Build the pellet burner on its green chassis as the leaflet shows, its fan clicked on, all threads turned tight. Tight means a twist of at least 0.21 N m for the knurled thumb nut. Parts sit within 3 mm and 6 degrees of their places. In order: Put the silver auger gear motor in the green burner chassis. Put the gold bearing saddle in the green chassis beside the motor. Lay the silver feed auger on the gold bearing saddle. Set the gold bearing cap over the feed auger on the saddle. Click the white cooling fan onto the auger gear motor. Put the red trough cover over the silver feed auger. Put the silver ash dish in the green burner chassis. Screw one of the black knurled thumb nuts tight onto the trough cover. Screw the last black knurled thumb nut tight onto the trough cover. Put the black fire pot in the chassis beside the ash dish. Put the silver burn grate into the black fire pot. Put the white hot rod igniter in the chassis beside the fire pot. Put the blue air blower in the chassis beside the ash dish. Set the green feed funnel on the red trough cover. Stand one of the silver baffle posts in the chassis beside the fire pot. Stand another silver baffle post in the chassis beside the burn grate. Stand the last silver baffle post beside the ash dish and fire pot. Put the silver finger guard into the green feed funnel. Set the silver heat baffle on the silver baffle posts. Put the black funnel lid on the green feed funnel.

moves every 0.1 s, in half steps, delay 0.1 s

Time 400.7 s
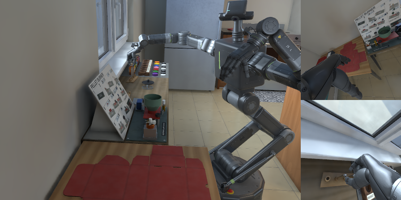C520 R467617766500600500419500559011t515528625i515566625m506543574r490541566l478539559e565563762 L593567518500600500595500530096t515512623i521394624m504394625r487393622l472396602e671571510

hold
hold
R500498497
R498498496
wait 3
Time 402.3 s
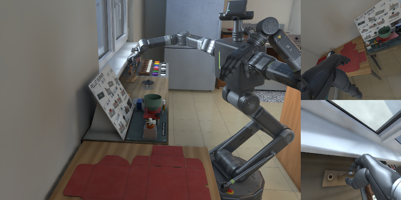C520 R467626766500600500419500559011t515528625i515566625m506543574r490541566l478539559e564564762 L593567518500600500595500530096t515512623i521394624m504394625r487393622l472396602e671571510

hold
R500500500t500506500i500495500
hold
Rt500506500i500495500
Rt500506500i501495500
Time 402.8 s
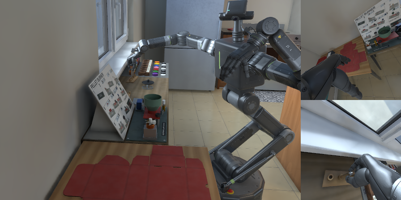C520 R467626766500600500419500559004t515533625i515561626m506543574r490541566l478539559e564564762 L593567518500600500595500530096t515512623i521394624m504394625r487393622l472396602e671571510

Rt500506499i501495500
Rt500503499i500498499
Rt501506498i501494498m500500499r500500499l501500499
Rt501510496i502489496m500500497r500500497l501500497
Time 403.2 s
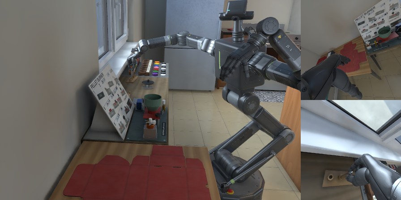C520 R467626766500600500419500559001t515536625i516559626m506544574r490541566l479539559e564564762 L593567518500600500595500530096t515512623i521394624m504394625r487393622l472396602e671571510

Rt501512496i502488496
Rt501512496m500500497r500500497l501500497
Rm500500497r500500497
Rm500500497l500500498
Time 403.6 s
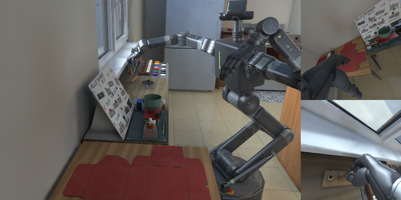C520 R467627766500600500419500559000t515537624i516559625m506544571r490540562l479539556e564564762 L593567518500600500595500530096t515512623i521394624m504394625r487393622l472396602e671571510

Rm500500497r500500497l500500498
R501492498
R501472498m500500497r500501497l500501498
R501446496
